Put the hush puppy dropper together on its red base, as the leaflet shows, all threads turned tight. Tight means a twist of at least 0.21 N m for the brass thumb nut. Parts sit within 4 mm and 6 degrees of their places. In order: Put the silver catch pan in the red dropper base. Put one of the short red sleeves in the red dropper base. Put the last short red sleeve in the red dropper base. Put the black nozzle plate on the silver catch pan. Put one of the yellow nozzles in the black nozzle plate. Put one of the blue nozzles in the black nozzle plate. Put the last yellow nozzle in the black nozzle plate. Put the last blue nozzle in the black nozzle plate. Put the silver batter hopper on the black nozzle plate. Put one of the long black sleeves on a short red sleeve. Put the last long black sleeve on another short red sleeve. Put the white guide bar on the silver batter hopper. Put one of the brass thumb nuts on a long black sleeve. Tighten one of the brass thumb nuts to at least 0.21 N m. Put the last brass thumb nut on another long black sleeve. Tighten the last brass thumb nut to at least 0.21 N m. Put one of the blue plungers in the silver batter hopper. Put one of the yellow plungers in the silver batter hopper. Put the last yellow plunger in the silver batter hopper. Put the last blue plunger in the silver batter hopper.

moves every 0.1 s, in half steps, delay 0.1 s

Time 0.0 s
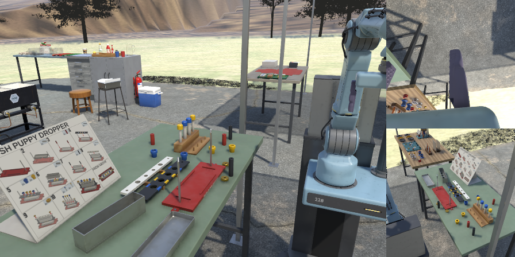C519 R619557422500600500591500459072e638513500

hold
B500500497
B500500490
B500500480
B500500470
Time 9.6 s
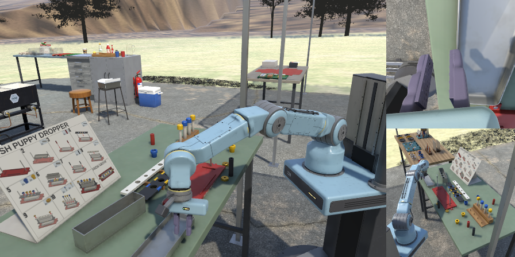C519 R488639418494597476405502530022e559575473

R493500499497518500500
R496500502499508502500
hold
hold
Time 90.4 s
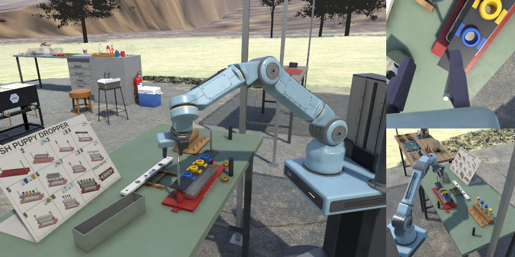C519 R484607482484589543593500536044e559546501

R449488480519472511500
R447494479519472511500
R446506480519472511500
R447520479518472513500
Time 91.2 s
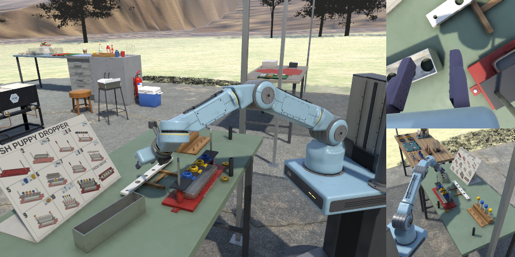C519 R460615473449569551570499571044e552564490

R459558484510478513500
R468546486507484511500
R478532489505488507500
R487518494503492505500
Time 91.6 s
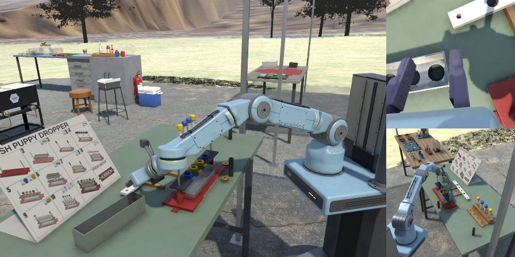C519 R452627469436560547559500581044e550573487

hold
R498502499
hold
hold
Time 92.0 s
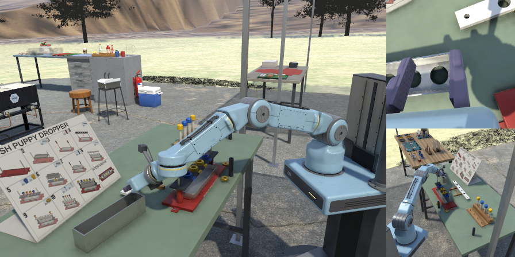C519 R451628469433559546557500582044e550574487

R500516500500498500475
R498532499
R498532499
R498524499
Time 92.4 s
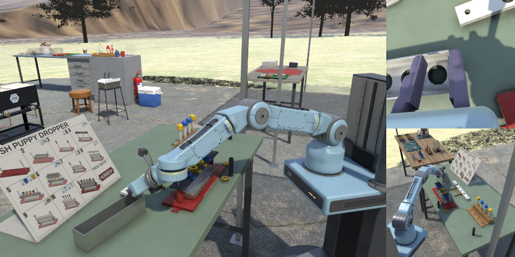C519 R450633468433559546557500582019e549576487

R500522500
R500524500
R500520497
R498514496
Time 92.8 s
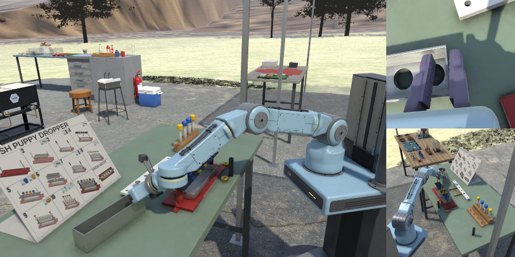C519 R450638468433559546557500582019e549579486

R498506496
hold
hold
hold
R499500502500500500481
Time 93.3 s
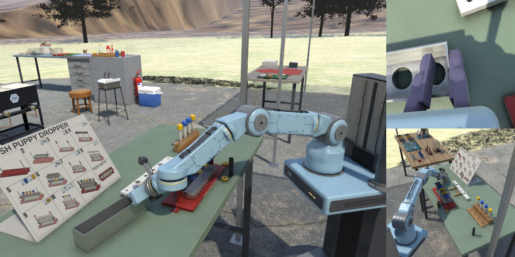C519 R450639468433559546557500582019e548580486

hold
R500500500
hold
hold
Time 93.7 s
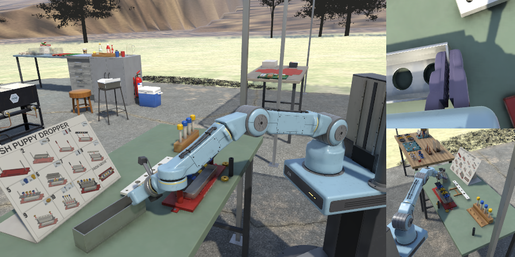C519 R450639468433559546557500582003e548580486

hold
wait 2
R507498495
R515498492500498500500
R524496487500496500500
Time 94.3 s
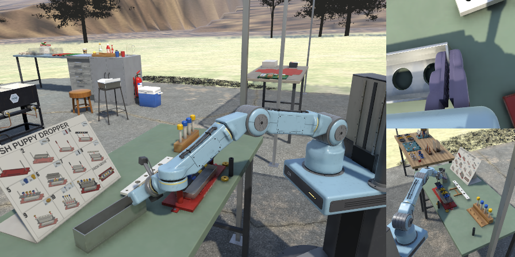C519 R451639467433559546557500582003e549580485

R533496483500494500500
R543498477500494500500
R552498473500494500500e521456494
R557498473498492499500
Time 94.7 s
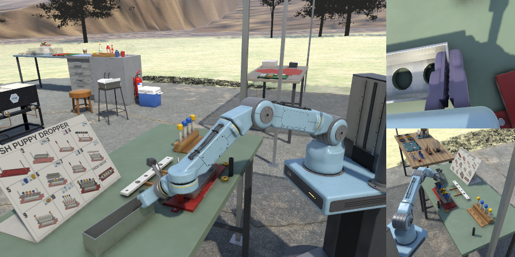C519 R461639462432558544554500584003e553571483

R558498475498492499500
R559498474500494500500
R559498474499494502500
R558498478500492500500
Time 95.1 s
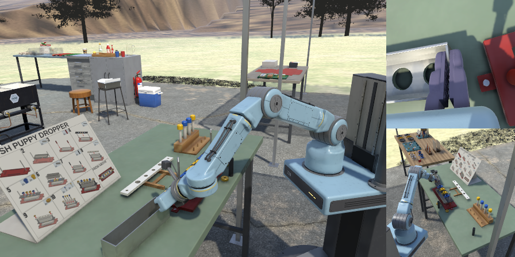C519 R474638457430559540549500587003e559562481

R559498480500492500500
R562500482500494500500
R561500486500494500500
R559500492498494499500e523468501
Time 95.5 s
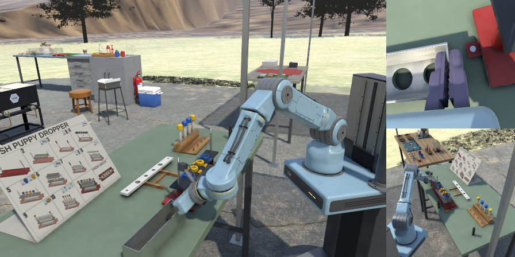C519 R487639454428558537546500589003e566554478

R554500496498492499500e519470506
R544500501e517476504
R534500503500496500500
R523500504
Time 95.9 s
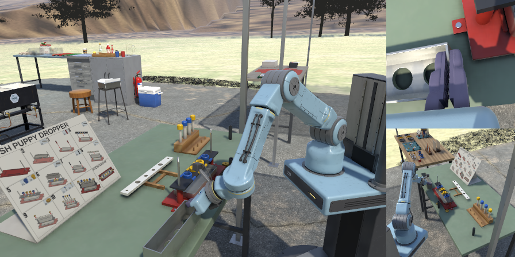C519 R497639453427559534542500591003e569549479

R515500504500498500500
R507500504
hold
hold
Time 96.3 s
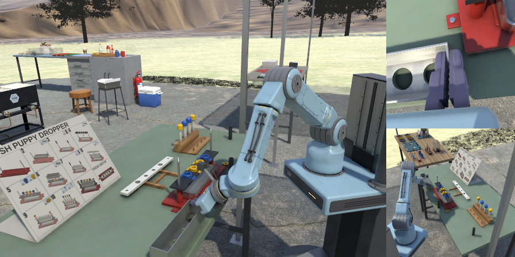C519 R499639454426559534542500591003e570548479

hold
R500500500500498500512
hold
R500500500500500500500
hold
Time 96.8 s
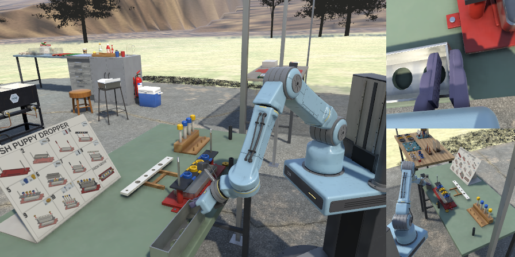C519 R499639454426559533541500591017e570548479

hold
hold
R500490503500500500540
R502480504500500500540
R503462503500502500540
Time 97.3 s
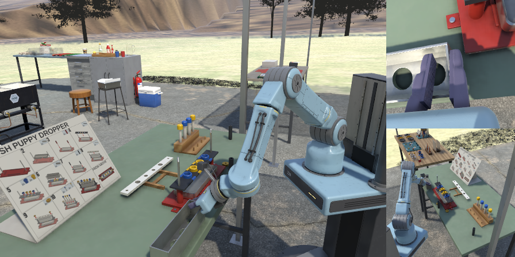C519 R499637455426559533541500591021e571546480

R501452498500504497540
R500454494497510495532
R501466493495518490500
R499482486492528485500
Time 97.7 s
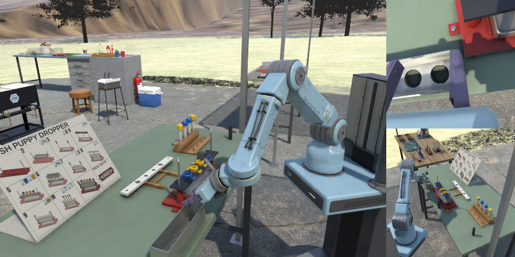C519 R499628454430561537546500589071e573542482

R500496479487538481500
R501504472481548479500
R503508469475556476500
R501508464473560477500
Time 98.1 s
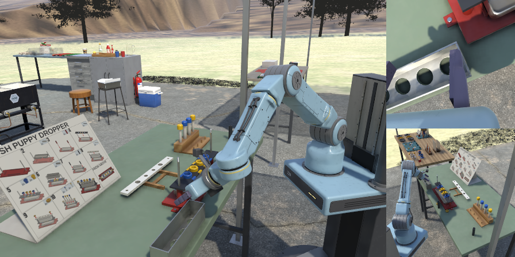C519 R499627449453575547572501570071e568551479

R501508462470560480500
R501506459467560483500
R499506457465560489500
R498506456464560493500
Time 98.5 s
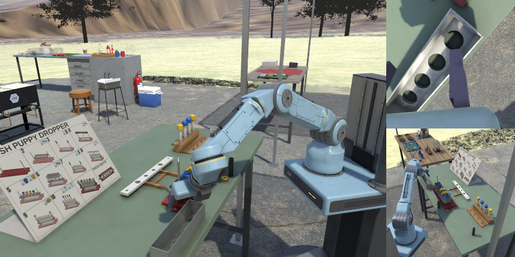C519 R500628440487590540595500530071e561564476

R497504458464560496500
R495504459463560500500
R494504461466556503500e481506523
R494502464472548505500
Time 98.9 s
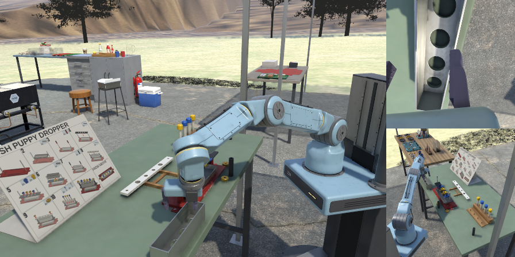C519 R499630431502599516599500485071e557570479

R493502471478538507500
R496500480485526506500
R498500490490516502500
R498502496496508502500
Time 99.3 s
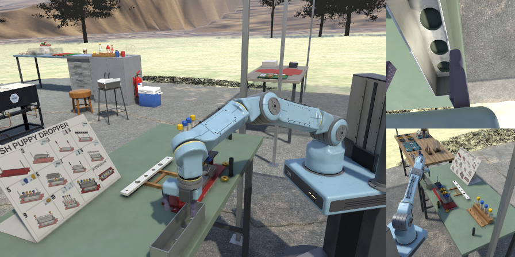C519 R498630425501600501592500460071e556568481

hold
R500500500
hold
R498502499
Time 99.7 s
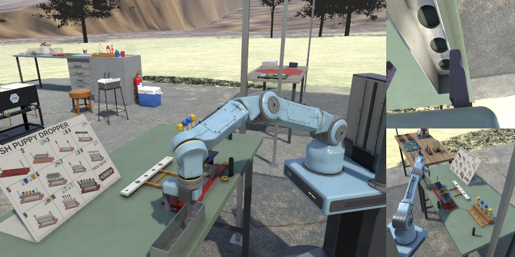C519 R498630425500600500591500458071e556568481

R497508495
R495518490
R496522489
R496520492
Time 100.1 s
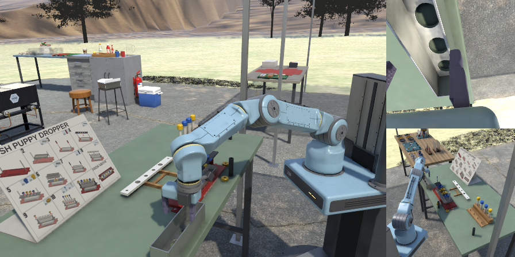C519 R497633423500600500591500458071e555572479

R498518496
R498520499
R500524500
R499528502
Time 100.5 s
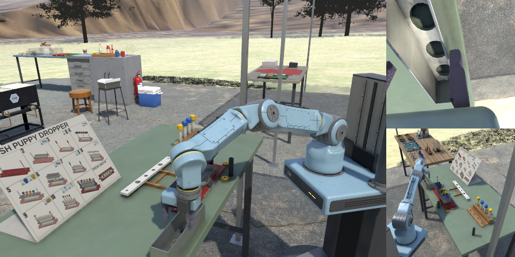C519 R497638423500600500591500459071e555574479

R496524502
R496514502
R499506502
hold
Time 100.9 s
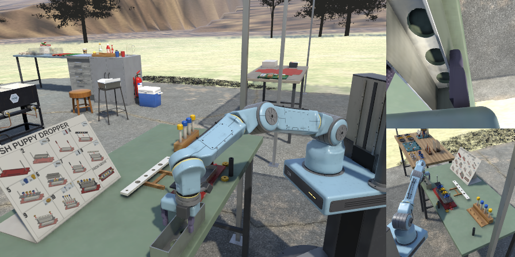C519 R496641423500600500591500458071e554576479

hold
hold
R498500499500500500475
hold
R500500500
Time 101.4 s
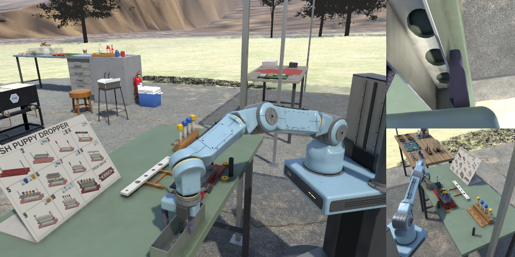C519 R496641423500600500591500458060e554576479

hold
hold
hold
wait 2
R500490500
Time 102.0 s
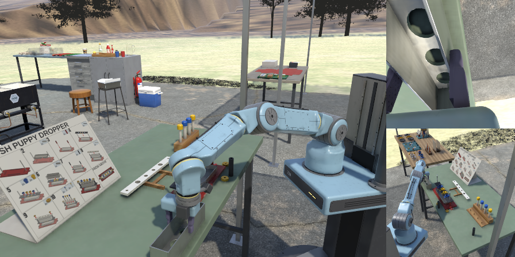C519 R496641423500600500591500458056e554576479

R500478503
R501456508
R501438514
R504420529
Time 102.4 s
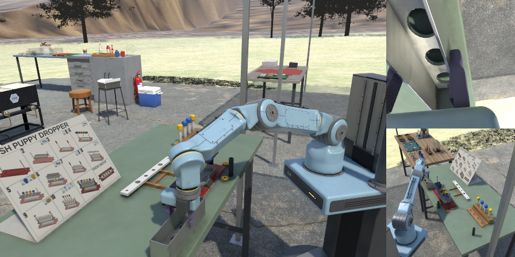C519 R496633425501600500591500458056e555571480

R508412546
R511406559
R511408562
R509408563500498500500
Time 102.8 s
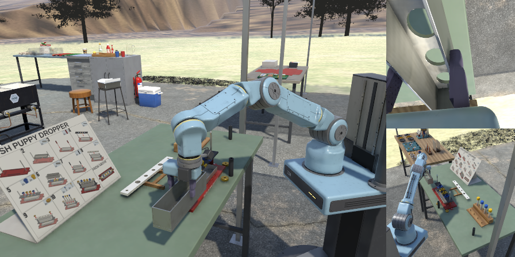C519 R498614436500600500591500458056e558553491

R509406563
R509408563e523442551
R509416563
R511434567
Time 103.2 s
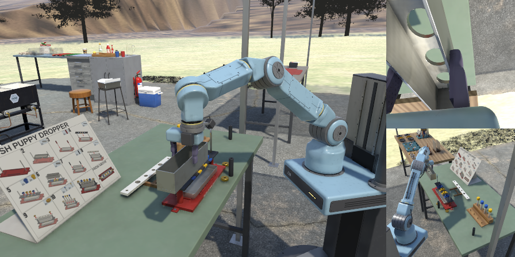C519 R500595451500600500591500459056e564540502

R513452571
R513474587
R514490601
R517498606
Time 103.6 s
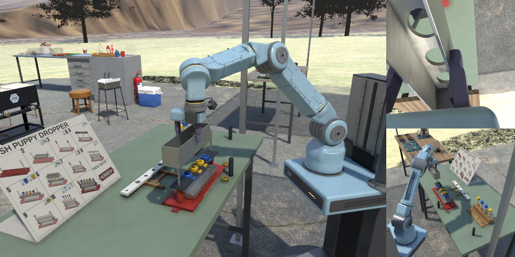C519 R503589469500600500591500459056e570529515

R519498605
R517502598
R514510588
R510528566
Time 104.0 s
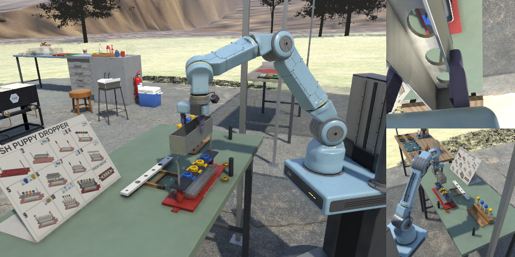C519 R507590491500600500591499459056e577522527

R508548549
R506572534
R504584527
R505580522
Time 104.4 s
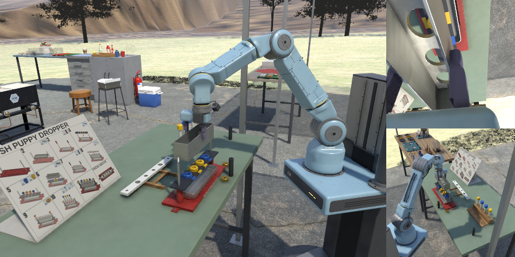C519 R508605499501600500591499459056e576523531

R503562518e480514514
R502540510
R500522506
R502510504
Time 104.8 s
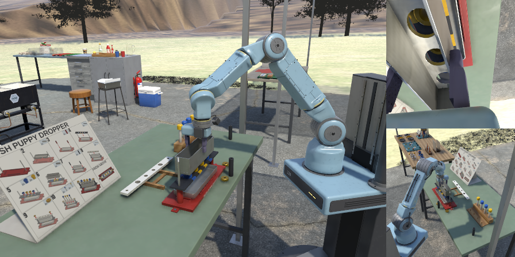C519 R509616502500600500591500459056e572525533

hold
hold
hold
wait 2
R501502498500498503500
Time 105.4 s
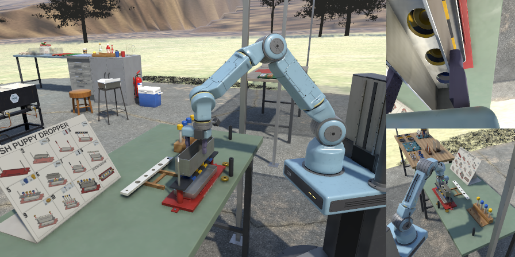C519 R509617502501600500591500459056e572526533

R501508498502500504500
R503508500
R503506500
R500506500
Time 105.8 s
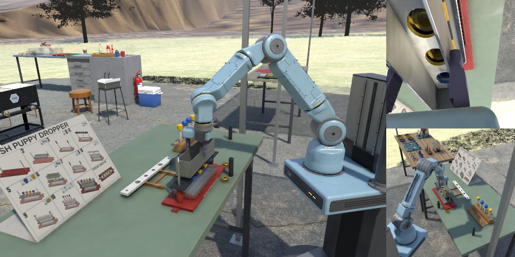C519 R509619502499600501591501459056e572526533

R500506500
R500508500
R500510500
R500510500
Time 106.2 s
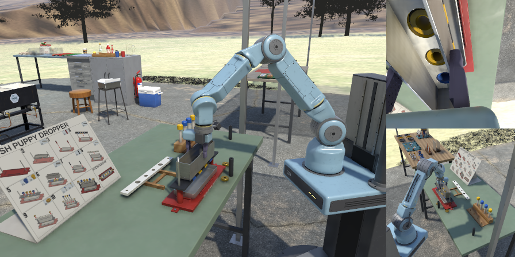C519 R509621502499600501591501459056e571527533

R500506500
hold
hold
hold
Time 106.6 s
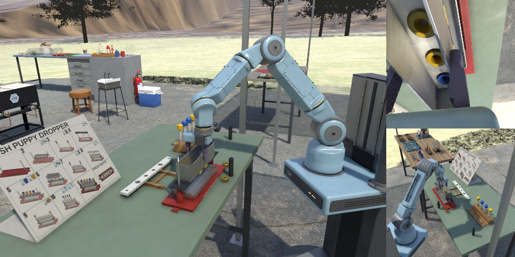C519 R509622502499600501591501459056e571527533

R500500500500500500510
hold
hold
hold
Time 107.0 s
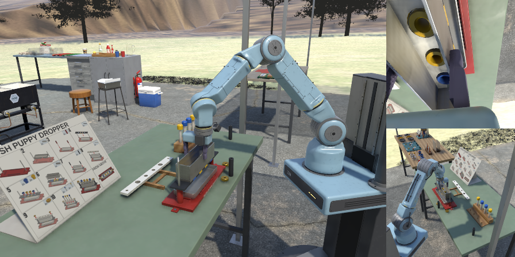C519 R509622502499600501591501459066e571527533

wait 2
R503492500
R506480500
R504460501
R503444505
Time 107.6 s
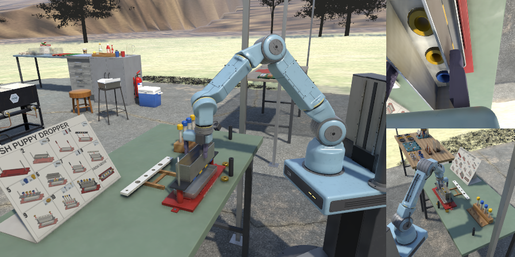C519 R510619502499600501591501459066e573525533

R507442519
R511448536501500498500
R520460559505500497500
R528468581508500496500
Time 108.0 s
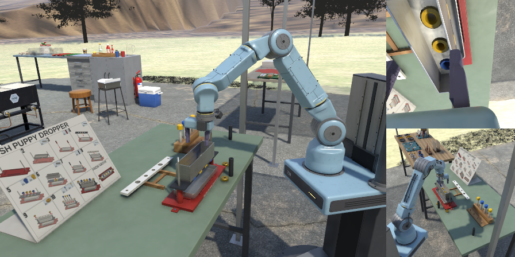C519 R512607508499600502591501459066e581520536

R535472595508500496500
R535474601507500495500
R535480601507500495500
R535488604508500496500
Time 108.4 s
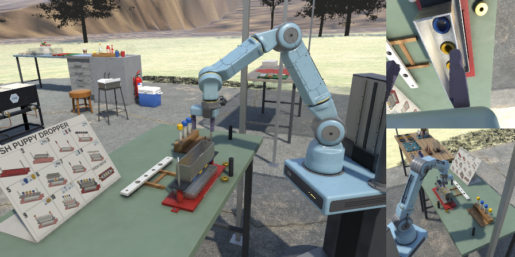C519 R519601529502600507591501459066e590514541

R537500605508500496500
R535514604507500495500
R535526601507500495500
R534530599508500496500
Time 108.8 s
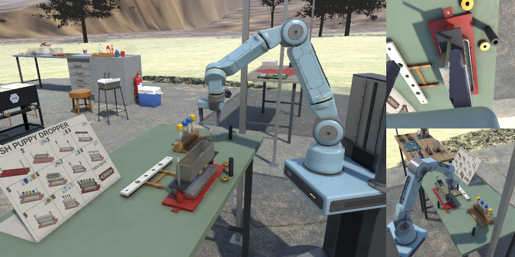C519 R527602552505599513591500459066e596513547

R535532598508500496500
R535534601508500496500
R535534601508500496500
R535534598508500496500
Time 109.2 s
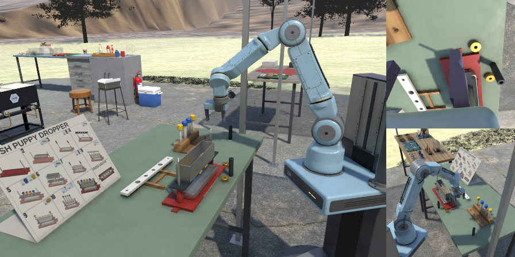C519 R534610574508598519591500459066e596514553

R537534599508500496500
R535532601508500496500e497514544
R534532599508500496500
R534534599507500498500
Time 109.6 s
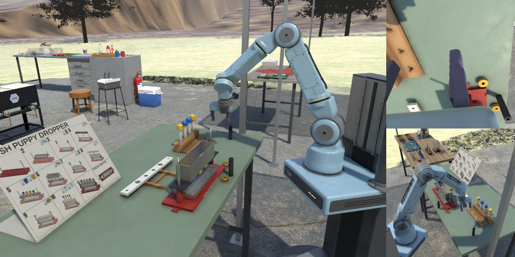C519 R542617596511596524591500459066e595517562

R533532597507500498500
R533530594508500496500
R529526580507500495500
R522520561505500497500
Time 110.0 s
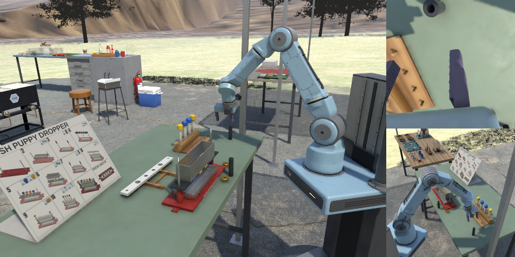C519 R549624617513595529591500459066e593521571

R513514540
R509510526
hold
R500500503
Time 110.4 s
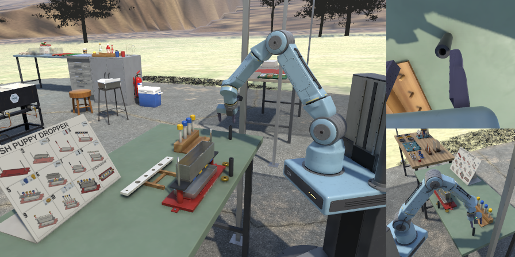C519 R552627625514594531591500459066e593523574

hold
hold
R500510500503500500469
R500522500
R500528500
